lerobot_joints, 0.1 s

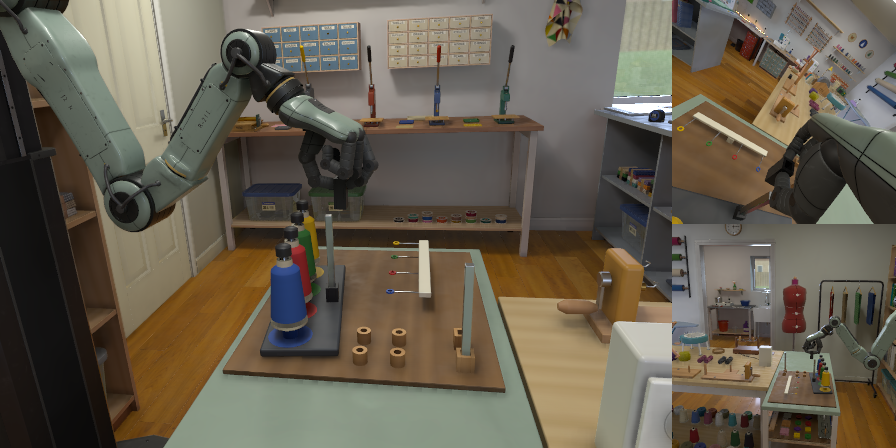R joints -4 17 124 -2 -101 2, 614 46 1082, 6 0 -100, 100 1 6, 7, tips 22 37 128, 24 72 131, 8 55 76, -14 52 68. Torso joints 722. Camera 846 -699 1282, -30 90 -31, 95 30 -4
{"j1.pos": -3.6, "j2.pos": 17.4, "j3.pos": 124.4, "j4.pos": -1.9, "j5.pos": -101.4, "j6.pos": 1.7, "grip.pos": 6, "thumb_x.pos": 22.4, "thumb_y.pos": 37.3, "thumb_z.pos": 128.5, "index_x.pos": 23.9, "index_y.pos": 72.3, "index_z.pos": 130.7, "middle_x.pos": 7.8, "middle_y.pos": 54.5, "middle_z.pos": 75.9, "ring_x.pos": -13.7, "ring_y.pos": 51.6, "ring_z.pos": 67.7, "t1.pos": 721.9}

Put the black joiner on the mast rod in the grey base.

{"j1.pos": -0.1, "j2.pos": 18.8, "j3.pos": 126.0, "j4.pos": 4.8, "j5.pos": -104.6, "j6.pos": -4.4, "grip.pos": 0, "thumb_x.pos": 22.4, "thumb_y.pos": 42.9, "thumb_z.pos": 126.7, "index_x.pos": 25.1, "index_y.pos": 65.5, "index_z.pos": 128.1, "middle_x.pos": 7.8, "middle_y.pos": 53.7, "middle_z.pos": 76.4, "ring_x.pos": -13.7, "ring_y.pos": 50.8, "ring_z.pos": 68.1, "t1.pos": 721.8}
